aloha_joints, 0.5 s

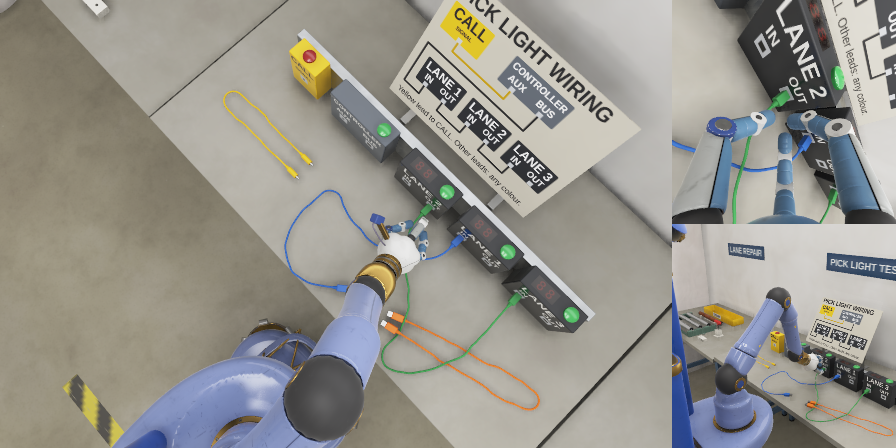R joints -5 40 7 121 9 -33 52, 637 97 92, 79 10 -61, 40 -84 38, 20, tips 0 -20 146, 11 6 143, -17 11 146. Torso joints 593. Base. Camera 390 88 1143, 11 13 -98, 72 -69 -1
[-0.082, 0.700, 0.121, 2.103, 0.157, -0.581, 0.912, 0.14, 0.000, -0.020, 0.146, 0.011, 0.006, 0.143, -0.017, 0.011, 0.146, 0.593, 0.000, 0.000, 0.000]

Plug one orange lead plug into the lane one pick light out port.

[0.424, 0.674, 0.359, 2.186, -0.747, -0.518, 1.136, 0.20, 0.000, -0.022, 0.147, 0.019, 0.011, 0.146, -0.019, 0.011, 0.146, 0.593, 0.000, 0.000, 0.000]
